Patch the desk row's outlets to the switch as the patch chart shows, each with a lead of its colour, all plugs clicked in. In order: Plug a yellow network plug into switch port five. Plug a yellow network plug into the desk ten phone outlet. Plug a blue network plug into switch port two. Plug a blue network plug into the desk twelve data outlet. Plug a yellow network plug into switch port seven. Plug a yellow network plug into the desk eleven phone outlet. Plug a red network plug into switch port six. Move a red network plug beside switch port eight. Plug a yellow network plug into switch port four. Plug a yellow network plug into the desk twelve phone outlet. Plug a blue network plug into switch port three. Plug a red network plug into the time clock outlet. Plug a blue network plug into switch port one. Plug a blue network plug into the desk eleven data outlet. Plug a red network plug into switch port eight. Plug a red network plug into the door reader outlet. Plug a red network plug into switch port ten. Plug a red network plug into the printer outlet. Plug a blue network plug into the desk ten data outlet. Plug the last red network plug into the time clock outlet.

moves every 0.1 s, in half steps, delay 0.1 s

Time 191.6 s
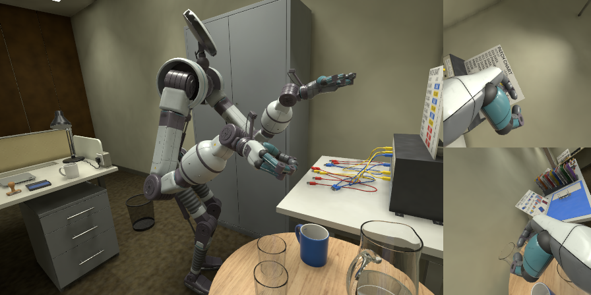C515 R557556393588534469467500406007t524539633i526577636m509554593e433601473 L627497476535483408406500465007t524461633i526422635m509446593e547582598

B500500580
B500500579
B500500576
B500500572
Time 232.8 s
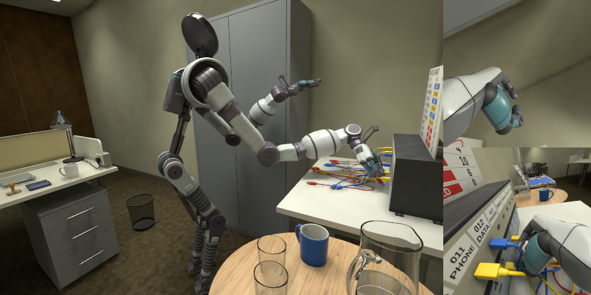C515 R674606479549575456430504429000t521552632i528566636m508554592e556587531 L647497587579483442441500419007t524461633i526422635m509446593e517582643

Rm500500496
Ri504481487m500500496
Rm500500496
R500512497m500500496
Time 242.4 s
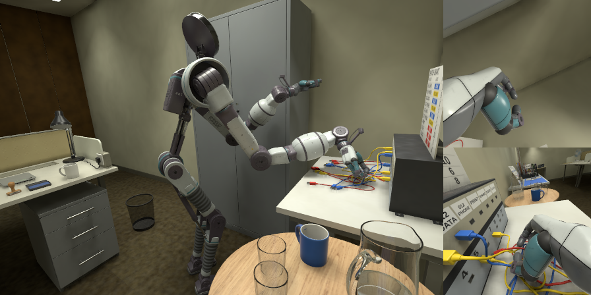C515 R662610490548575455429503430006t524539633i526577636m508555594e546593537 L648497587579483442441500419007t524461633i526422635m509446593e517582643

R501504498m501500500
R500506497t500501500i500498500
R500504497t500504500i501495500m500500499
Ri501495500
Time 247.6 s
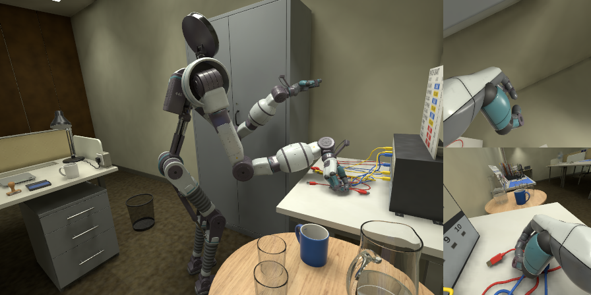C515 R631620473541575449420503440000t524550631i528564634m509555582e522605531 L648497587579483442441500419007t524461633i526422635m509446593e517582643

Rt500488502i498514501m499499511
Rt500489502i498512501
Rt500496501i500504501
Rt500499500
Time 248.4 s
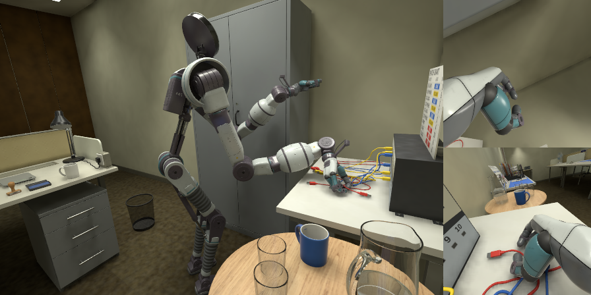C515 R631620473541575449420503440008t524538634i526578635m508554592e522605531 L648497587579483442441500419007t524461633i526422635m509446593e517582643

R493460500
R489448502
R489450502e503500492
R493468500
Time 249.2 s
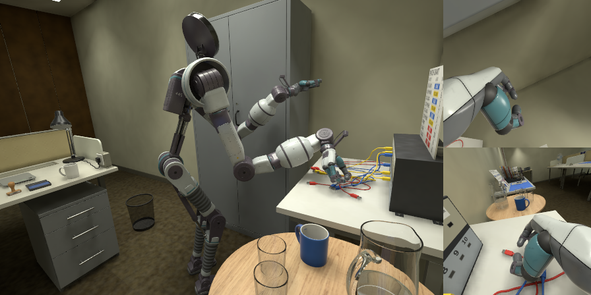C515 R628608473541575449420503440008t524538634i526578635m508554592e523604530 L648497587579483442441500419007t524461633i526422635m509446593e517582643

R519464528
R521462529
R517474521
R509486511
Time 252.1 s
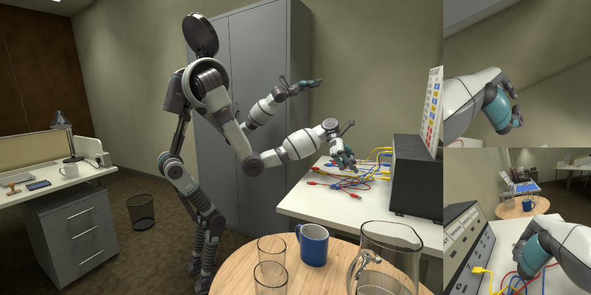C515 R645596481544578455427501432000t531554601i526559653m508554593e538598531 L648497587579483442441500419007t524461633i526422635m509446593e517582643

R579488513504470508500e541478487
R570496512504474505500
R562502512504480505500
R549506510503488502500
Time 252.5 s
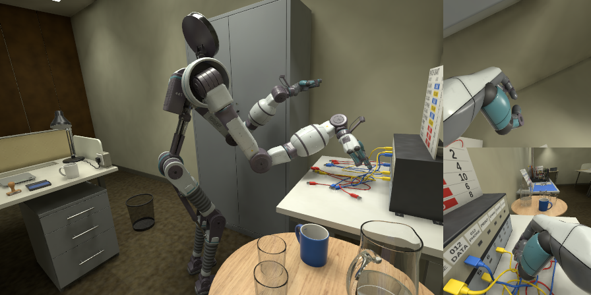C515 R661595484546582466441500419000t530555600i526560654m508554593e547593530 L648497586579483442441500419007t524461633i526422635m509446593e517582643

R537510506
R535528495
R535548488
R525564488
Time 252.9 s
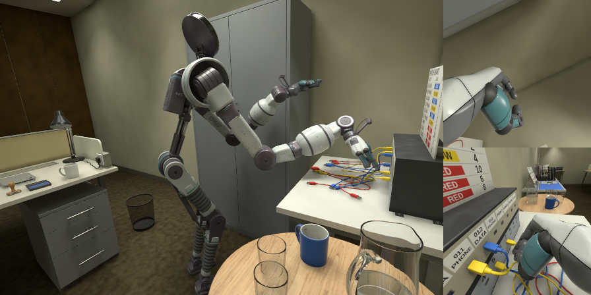C515 R669601483547582467442500418000t530555600i526560654m508554593e551590530 L648497587579483442441500419007t524461633i526422635m509446593e517582643

R515564493
R504542498
hold
hold
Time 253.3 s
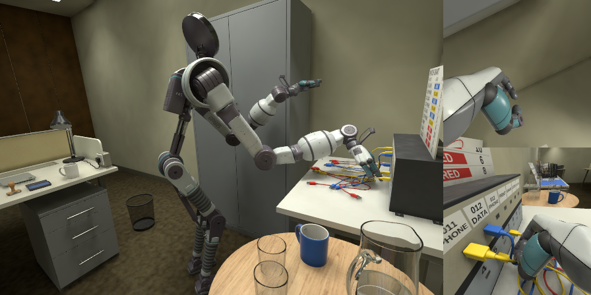C515 R671610483547582467442500418000t530554600i526560654m508554593e551591530 L648497587579483442441500419007t524461633i526422635m509446593e517582643

Rt499501500
R501504498
R500504500
R496506502
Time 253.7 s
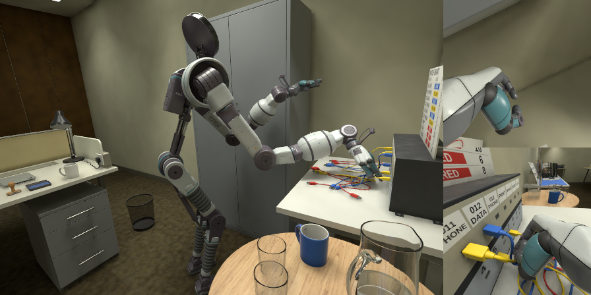C515 R671610483547582468443501418000t530555600i526560654m508554593e550591530 L648497587579483442441500419007t524461633i526422635m509446593e517582643

R493508503
R492510501
R491510503
R491510503499500502500
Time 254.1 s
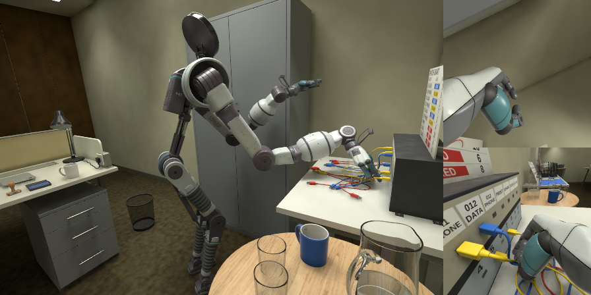C515 R669612483547582468443501418000t530555600i526560654m508554593e549592530 L648497587579483442441500419007t524461633i526422635m509446593e517582643

R492508504
R492508504e490506493
R492510504i500499500
R491508503
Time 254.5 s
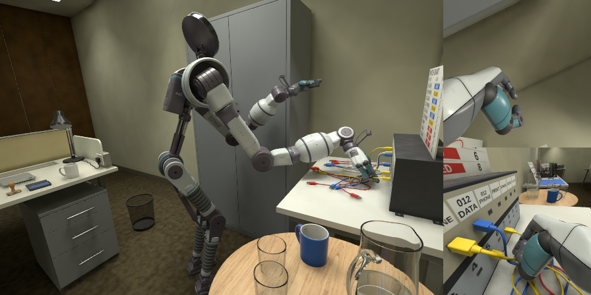C515 R668613484547582467443500418000t529555600i526560654m508554593e547593529 L648497586579483442441500420007t524461633i526422635m509446593e517582643

R491506506
R490506508
R489506509i500498499
R489506509
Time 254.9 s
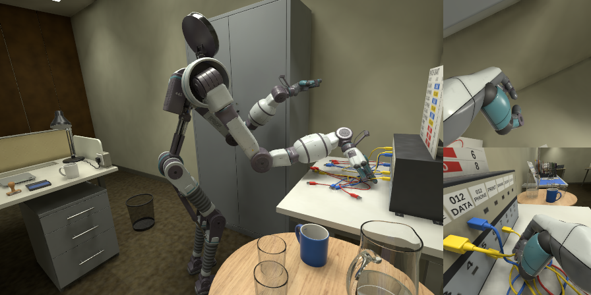C515 R666614485547582467443500418000t529555600i526560654m508554593e545594530 L648497586579483442441500419007t524461633i526422635m509446593e517582643

R490506508i500499500
R490506508i500499500
R490506508i500499500
R489504509t501500500
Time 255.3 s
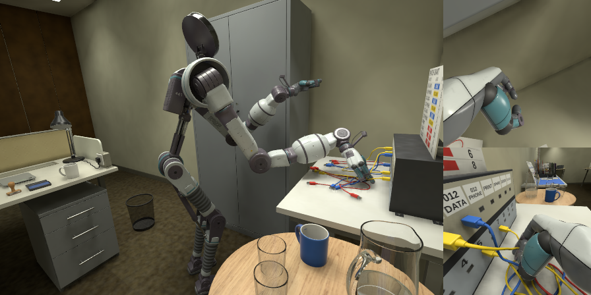C515 R664614486547582467443500418000t529555600i526560654m508554593e543595531 L648497586579483441441500420007t524461633i526422635m509446593e517582643

R488506511t501500500
R488506511
R488506511
R503502500500500500500
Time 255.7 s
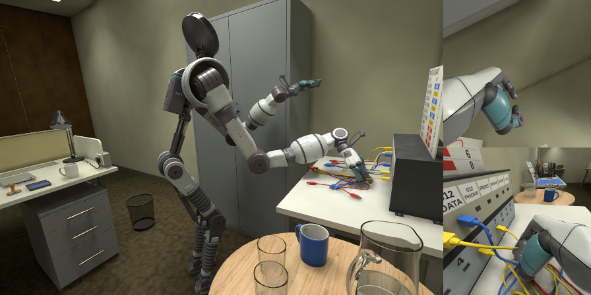C515 R662614488547582467443500418000t530555600i526560654m508554593e542596531 L648497586579483442441500419007t524461633i526422635m509446593e517582643

hold
hold
Ri500498499
Rt499500500
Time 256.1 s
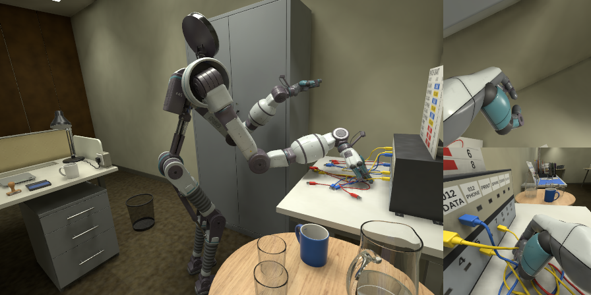C515 R663614487547582468443500418000t530555600i526559653m508554593e543595531 L648497587579483442441500419007t524461633i526422635m509446593e517582643

hold
R498504503i500499500
R494506505i500499500
R490506508i500497499
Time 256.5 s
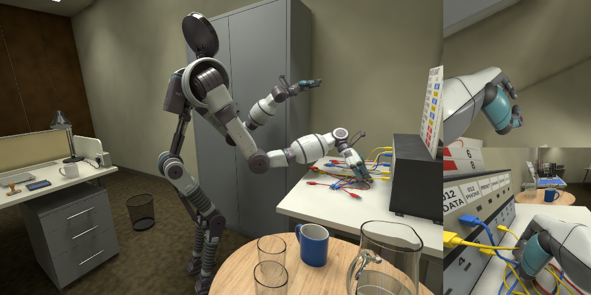C515 R663614487547582467443500418000t529555600i526559653m508554593e542596531 L648497586579483442441500419007t524461633i526422635m509446593e517582643

R489506509i500499499
R489506509
R503502500i500499500
Rt501500500i499502501
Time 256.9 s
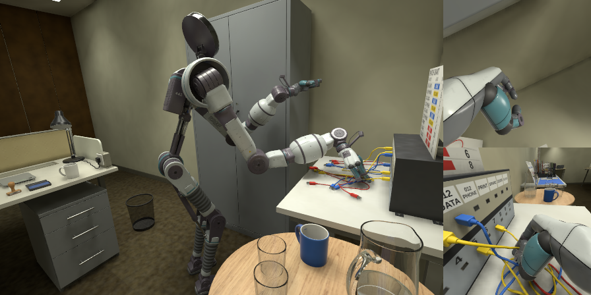C515 R662614488547582468443500418000t529555600i526558653m508554593e542596531 L648497586579483442441500419007t524461633i526422635m509446593e517582643

hold
hold
hold
Rt500501500
R503500500i500500499
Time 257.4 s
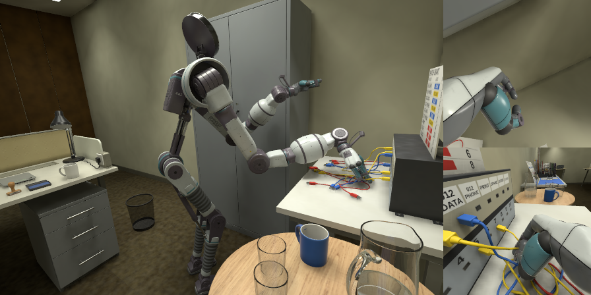C515 R663614488547582468443500418000t530555600i526559653m508554593e542596532 L648497586579483442441500419007t524461633i526422635m509446593e517582643

R509492494
R510478490i500498499
R506462487i500495499
R498446486498500499500
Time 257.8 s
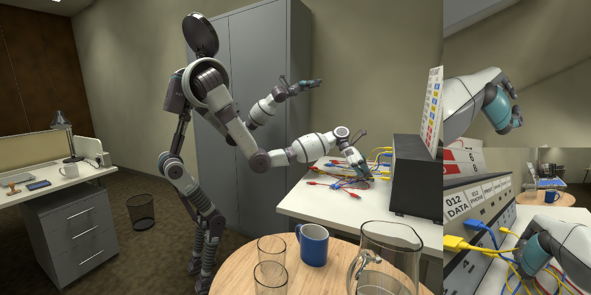C515 R664610486547582467443500418000t530555600i526557652m508554593e545594531 L648497587579483442441500419007t524461633i526422635m509446593e517582643

R486436485i500499500
R471434485i500502501
R458434483
R463448486e489506485
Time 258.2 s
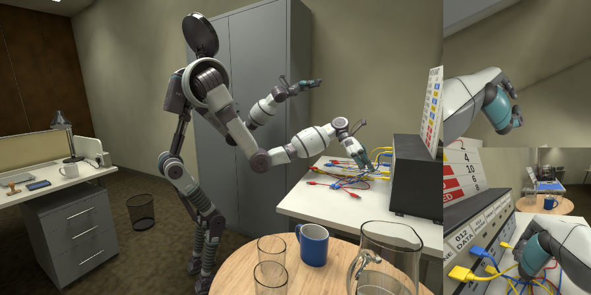C515 R659595483547582467443500418000t530555600i526560654m508554593e543595529 L648497587579483441441500420007t524461633i526422635m509446593e517582643

R481476492
hold
hold
hold
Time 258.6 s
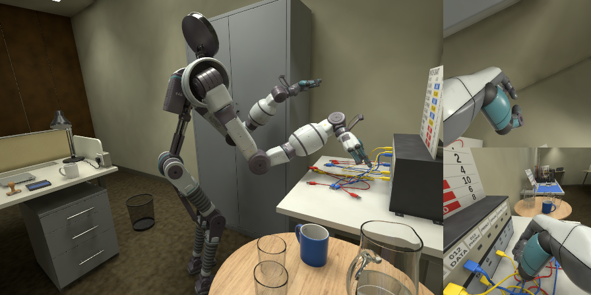C515 R656592481547582467443500418000t530555600i526560654m508554593e543595528 L648497586579483442441500419007t524461633i526422635m509446593e517582643

hold
R497474500
R493446500498500499500
R483428500492494490500
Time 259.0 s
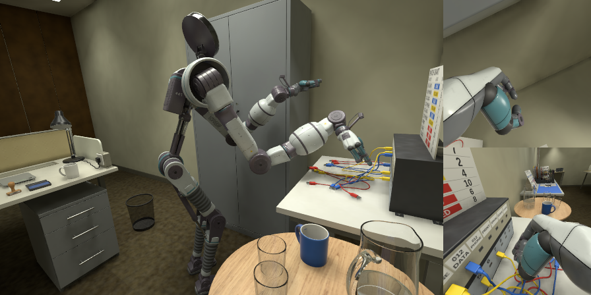C515 R656586482548581467443500418000t530555600i526560654m508554593e544595528 L648497586579483442441500419007t524461633i526422635m509446593e517582643

R471424499486490478500e464522475
R460428499481486467500
R455438498477484462500
R452448496477482460500e404538438
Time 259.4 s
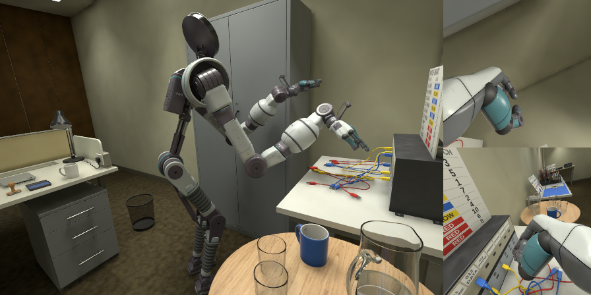C515 R649570481567564463451500413000t530555600i526560654m508554593e532601521 L648497586579483441441500420007t524461633i526422635m509446593e517582643

R451454497478482458500e401528401
R449460496483484461500e408520409
R452464496489486470500e422514441
R461470497493492483500e445508467
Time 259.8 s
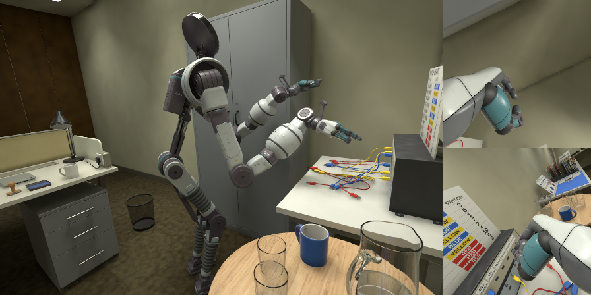C515 R639560480585539465462500408000t530555600i526560654m508554593e513606505 L648497586579483441441500420007t524461633i526422635m509446593e517582643

R470476498495496489500e467504482
R484488499
R496498499
hold
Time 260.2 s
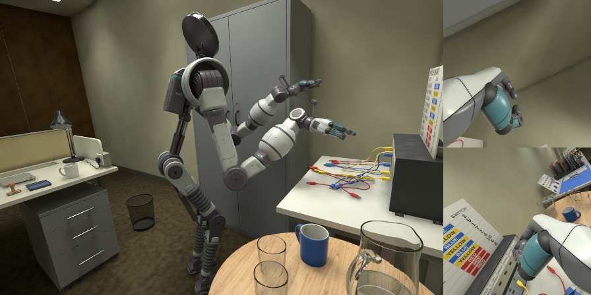C515 R635556480587535466464500407000t530555600i526560654m508554593e509606503 L648497587579483441441500420007t524461633i526422635m509446593e517582643

hold
B500500499
B500500494
B500500484
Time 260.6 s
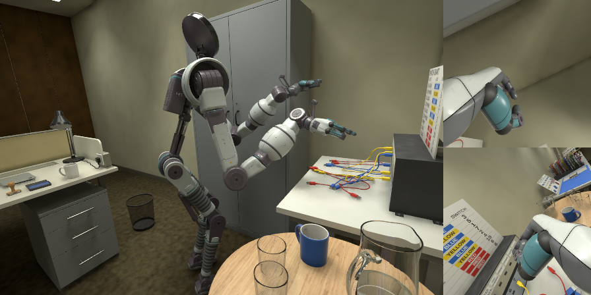C515 R634556479587535465463500407000t530555600i526560654m508554593e509606502 L648497585579483441440500420007t524461633i526422635m509446593e518582643

B500500472
B500500461
B500500452
B500500443
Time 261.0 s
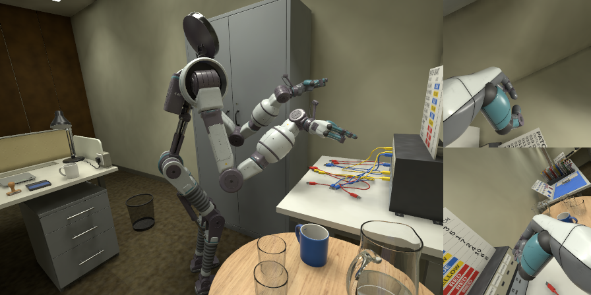C515 R623556459583535456453500412000t530555600i526560654m508554593e501606496 L649497563572483433432500427007t524461633i526422635m509446593e526582635

B500500435
B500499430
B500499426
B500500423
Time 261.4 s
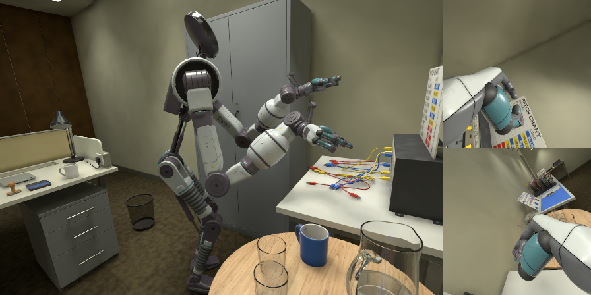C515 R597556425572535439435500424000t530555600i526560654m508554593e485606487 L644497522556483419418500443007t524461633i526422635m509446593e538582617

B500500422
B500500423
B500500426
B500500431
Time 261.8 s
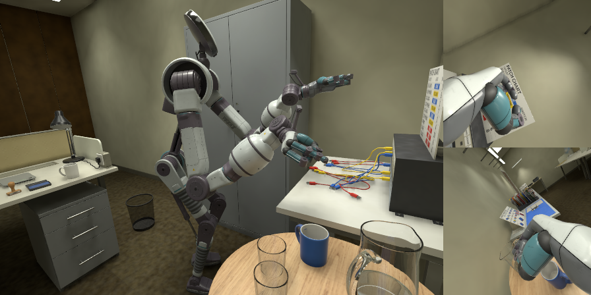C515 R559556395556535425419500441000t530555600i526560654m508554593e465606481 L628497478536483408407500464007t524461633i526422635m509446593e547582596

B500500437
B500500445
B500500454
B500499464
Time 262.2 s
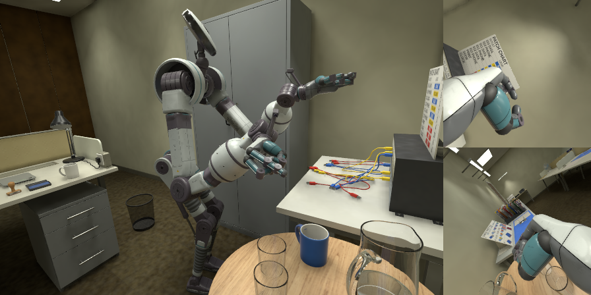C515 R528556378542535416411500455000t530555600i526560654m508554593e450606480 L609497449520483403402500480007t524461633i526422635m509446593e551582578

B500499474
B500500486
hold
hold
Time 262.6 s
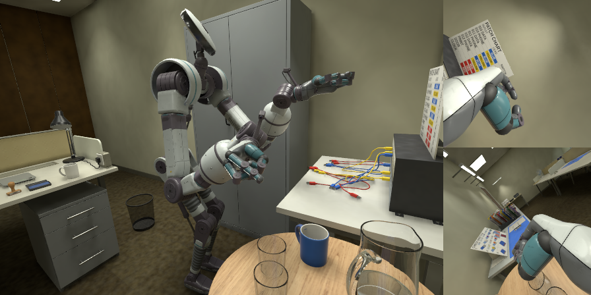C515 R518556375538535414408500460000t530555600i526560654m508554593e446606480 L603497440515483403401500485007t524461633i526422635m509446593e551582573

L509528509502498501500 B500500500
L514558512504498501500e487522530
L519588518513494502500e486526544
L524602524521490505500e488524545
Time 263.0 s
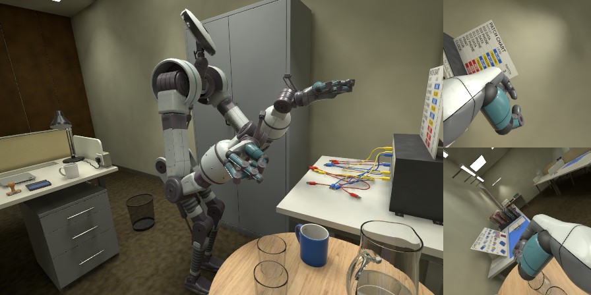C515 R518556375537535414408500460000t530555600i526560654m508554593e446606480 L606508443517488402402500483007t524461633i526422635m509446593e549586579

L527612528525486506500e487522542
L526610526530484506500e511506547
L526606523532484510500e530490545
L527604524534482511500e520492531
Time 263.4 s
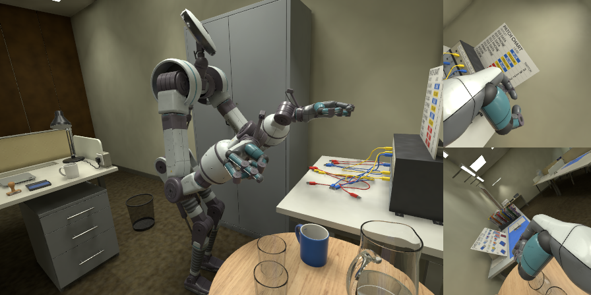C515 R518556375537534414408500460000t530555600i526560654m508554593e446606480 L612533449528509405404500472007t524461633i526422635m509446593e550587589

L527606524535482512500e502500514
L526604523537482514500e497504500
L526604523537482516500e496502492
L527604521535482517500e495500487
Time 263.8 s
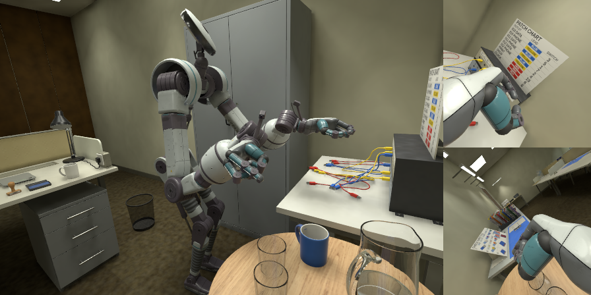C515 R518556375537535414408500460000t530555600i526560654m508554593e446606480 L618558455538537415409500459007t524461633i526422635m509446593e550588590

L527602521533482516500e495498482
L527606521533482518500e495500479
L528606522531482519500e496500478
L528608522527482517500e495498479
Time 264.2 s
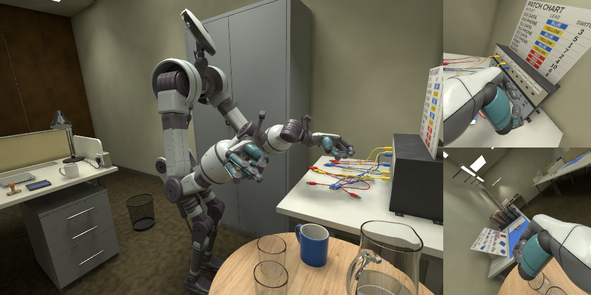C515 R518556375537535414408500460000t530555600i526560654m508554593e446606480 L625582461542560432415500447007t524461633i526422635m509446593e548588587

L527614521523486516500e493500483
L525612517520488514500e490502486
L519604515513492509500e489506495
L514586512e488508504
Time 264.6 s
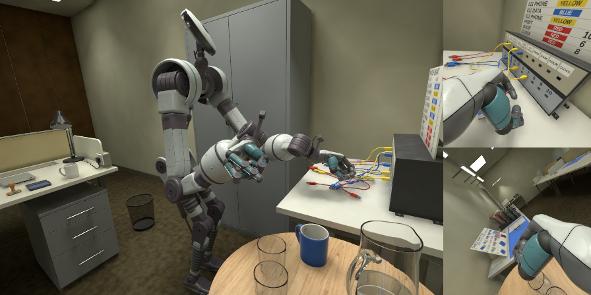C515 R518556375537535414408500460000t530555600i526560654m508554593e446606480 L630607465541573445420500440007t524461633i526422635m509446593e546589585

L509566509e488508506
L504546505e492506504
L499526502
hold
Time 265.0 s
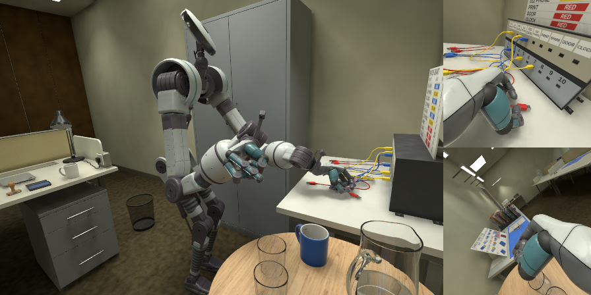C515 R518556375537535414408500460000t530555600i526560654m508554593e446606480 L631618466541573445420500440007t524461633i526422635m509446593e544590586

hold
hold
hold
L508500496502506501500
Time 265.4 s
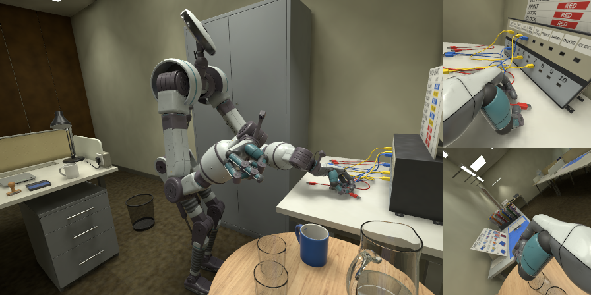C515 R518556375537535414408500460000t530555600i526560654m508554593e446606480 L631618466541573445420500440007t524461633i526422635m509446593e544590586

L514502490502512501500
L512510489
L507520490500504500500
L503514492
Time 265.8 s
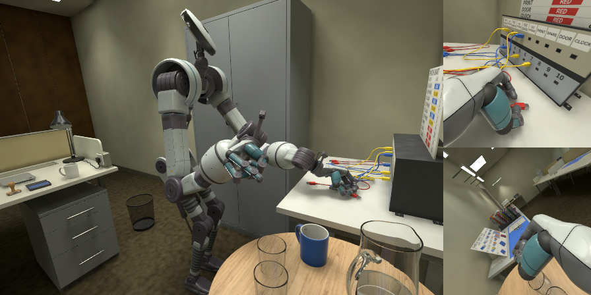C515 R518556375537535414408500460000t530555600i526560654m508554593e446606480 L633620464537574444417500445007t524461633i526422635m509446593e546589585

L501508496
L501504498
hold
hold
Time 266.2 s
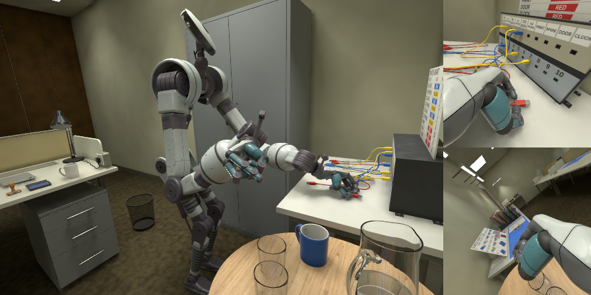C515 R518556375537535414408500460000t530555600i526560654m508554593e446606480 L633621463537574444417500445007t524461633i526422635m509446593e546589585

Lt500497500i500503500
Lt500495500i500505500
hold
Lt500497500i500505500
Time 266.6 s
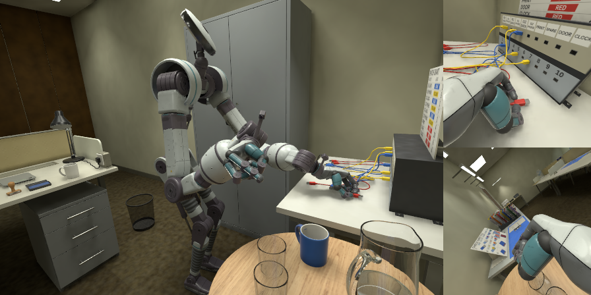C515 R518556375537535414408500460000t530555600i526560654m508554593e446606480 L633621463537574444417500445002t524458633i527426636m509446593e546589585

Lt501498498i501504498
Lt501490495i502511494m500500497
Lt503482491i504517490m500501496
Lt503481491i504518490m500500496
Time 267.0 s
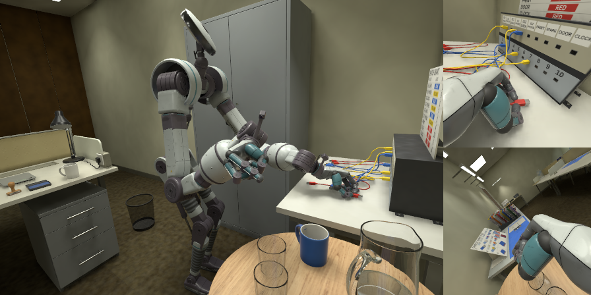C515 R518556375537535414408500460000t530555600i526560654m508554593e446606480 L633621463537574444417500445000t524457632i530428635m509446590e546589585

Lm500500496
Lt503481490i498518490m500500496
Li504519489m500500496
Lm500500496
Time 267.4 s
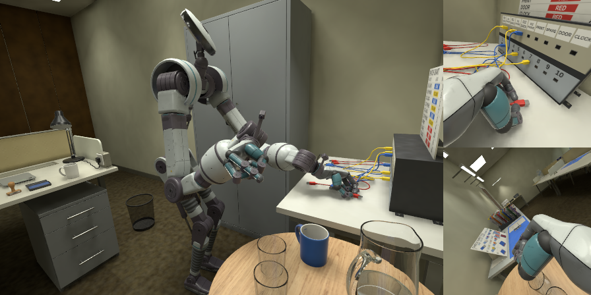C515 R518556375537535414408500460000t530555600i526560654m508554593e446606480 L633621463537574444417500445000t523457633i527428636m509446585e546589585

hold
Lm500500496
Lt502489495i501511494m500500499
Lt500499500i500501500m500500501
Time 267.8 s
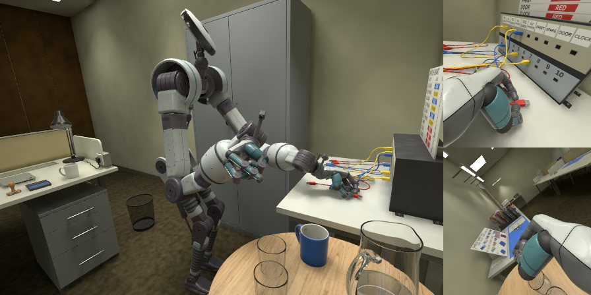C515 R518556375537535414408500460000t530555600i526560654m508554593e446606480 L633621463537574444417500445000t523457633i528428636m509446581e546589585

Lt500501500i500499500m500500503
Lm500500502
Lt500501500i500499500
Lt500501500
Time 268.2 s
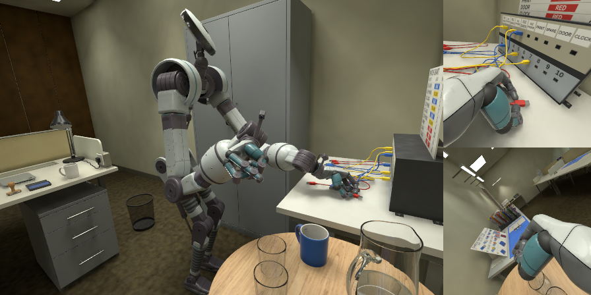C515 R518556375537535414408500460000t530555600i526560654m508554593e446606480 L633621463537574444417500445002t523458633i528426636m509446584e546589585

Lt500504500i500496500
Lt500505499i500496499
Lt500503499i499496499m500500501
Lt501500500i499499499m500500505
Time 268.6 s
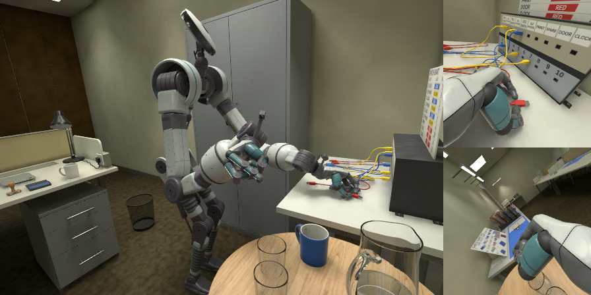C515 R518556375537535414408500460000t530555600i526560654m508554593e446606480 L633621463537574444417500445008t523463633i528422636m509446584e546589585

Li499500500m500500507
Lm500500506
Lm500500504
Lm500500503
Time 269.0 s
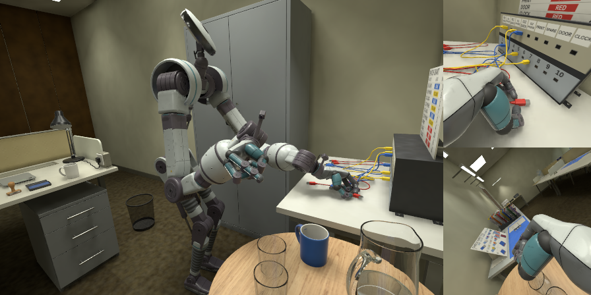C515 R518556375537535414408500460000t530555600i526560654m508554593e446606480 L633621463537574444417500445007t524462633i527422636m509446591e546589585

hold
Lm499499501
hold
L505500496
